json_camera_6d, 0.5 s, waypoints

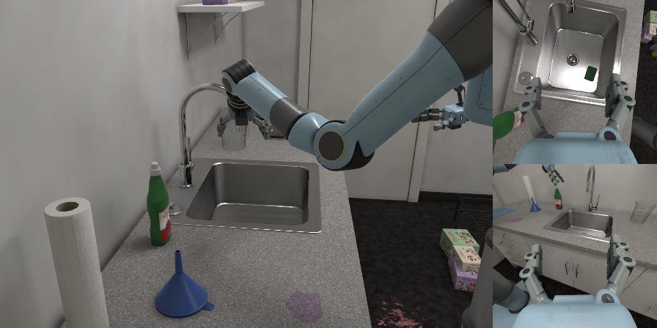R 585 -139 1443, -96 23 -15, -23 -39 89, 104. L -9 -84 1209, 3 51 86, 100 -2 -2, 104. Camera 1537, -1 -93 -37
{"right": {"position": [0.585, -0.139, 1.443], "rotation": [-0.148, -0.894, -0.423, -0.229, -0.385, 0.894], "gripper": 0.104}, "left": {"position": [-0.009, -0.084, 1.209], "rotation": [-0.008, -0.859, 0.512, 1.000, -0.022, -0.022], "gripper": 0.104}}

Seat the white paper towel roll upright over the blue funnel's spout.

{"right": {"position": [0.585, -0.139, 1.443], "rotation": [-0.148, -0.894, -0.423, -0.228, -0.385, 0.894], "gripper": 0.104}, "left": {"position": [-0.137, -0.052, 1.061], "rotation": [-0.435, -0.803, 0.408, 0.849, -0.213, 0.484], "gripper": 0.104}}
